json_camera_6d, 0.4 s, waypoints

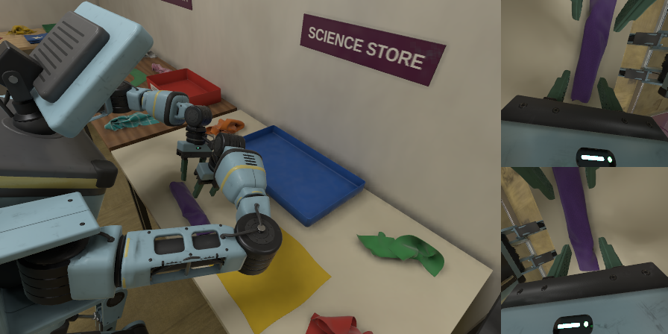R -148 83 904, -43 68 59, 79 -3 61, 51. L -202 33 968, -16 96 25, -79 3 -62, 51. Base. Camera 714, 2 -79 -62
{"right": {"position": [-0.148, 0.083, 0.904], "rotation": [-0.437, -0.733, 0.522, 0.790, -0.035, 0.612], "gripper": 0.051}, "left": {"position": [-0.202, 0.033, 0.968], "rotation": [0.599, 0.294, -0.745, -0.786, 0.035, -0.618], "gripper": 0.051}, "base": [0.000, 0.000, 0.000]}

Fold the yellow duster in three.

{"right": {"position": [-0.149, 0.083, 0.899], "rotation": [-0.478, -0.719, 0.503, 0.826, -0.175, 0.536], "gripper": 0.055}, "left": {"position": [-0.207, 0.028, 0.968], "rotation": [0.554, 0.315, -0.771, -0.832, 0.165, -0.530], "gripper": 0.055}, "base": [0.000, 0.000, 0.000]}
